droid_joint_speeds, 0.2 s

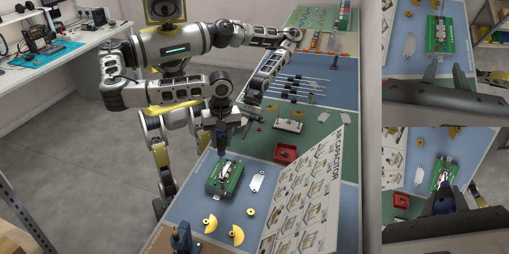R joints 91 10 -87 80 -90 93 -96, 463 11 212, 0 0 -100, -25 -97 0, 33. L joints 53 75 -85 134 -124 30 7, 345 143 112, 36 -61 -71, -86 -52 0, 34. Torso joints 447. Base. Camera 1045 -276 772, -76 25 -60, 37 93 -7

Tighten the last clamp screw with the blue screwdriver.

[0.00, -0.01, 0.00, -0.01, -0.02, -0.01, 2.24, 0.79, 0.00, 0.00, 0.00, 0.00, 0.00, 0.00, 0.00, 0.69, 0.000, 0.000, 0.000, 0.00]
